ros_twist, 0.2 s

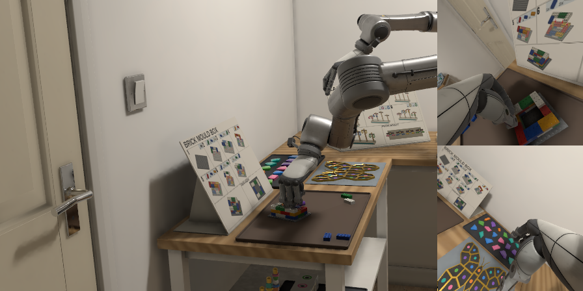R 525 -422 296, 0 0 -100, 100 0 0, 104, tips 9 -10 133, 25 112 135, 7 113 135, -11 113 131. L 659 115 37, 1 -1 -100, -46 -89 0, 0, tips 19 -45 120, 20 -55 120, 7 -48 69, -11 -46 61. Camera 469 1637 528, 24 -95 -19, -97 -23 -6

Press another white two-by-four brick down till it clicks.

right_twist: {linear: {x: 0.009, y: 0.002, z: -0.003}, angular: {x: 0.00, y: 0.00, z: 0.00}}
right_gripper: {position: 0.104}
right_thumb: {thumb_x: 0.000, thumb_y: 0.000, thumb_z: 0.000}
right_index: {index_x: 0.000, index_y: 0.000, index_z: 0.000}
right_middle: {middle_x: 0.000, middle_y: 0.000, middle_z: 0.000}
right_ring: {ring_x: 0.000, ring_y: 0.000, ring_z: 0.000}
left_twist: {linear: {x: 0.006, y: -0.001, z: 0.076}, angular: {x: 0.00, y: 0.00, z: 0.00}}
left_gripper: {position: 0.001}
left_thumb: {thumb_x: -0.015, thumb_y: 0.119, thumb_z: 0.035}
left_index: {index_x: -0.019, index_y: -0.112, index_z: 0.042}
left_middle: {middle_x: 0.000, middle_y: 0.005, middle_z: 0.020}
left_ring: {ring_x: 0.000, ring_y: 0.003, ring_z: 0.022}
